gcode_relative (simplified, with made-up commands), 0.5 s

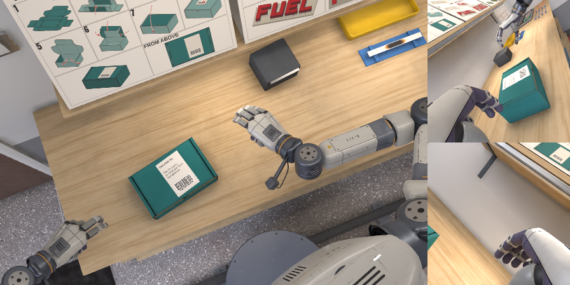R 494 -106 142, 49 12 -87, 84 21 50, 60, tips 15 9 124, 21 84 126, 4 84 125, -12 85 122, -27 87 110. L 469 397 153, 9 -33 -94, -25 91 -34, 70, tips 15 -4 125, 24 -89 126, 6 -90 125, -10 -40 66, -21 -39 59. Base. Camera 253 139 1332, 21 -12 -97, -54 -84 -1

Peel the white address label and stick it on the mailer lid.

M2
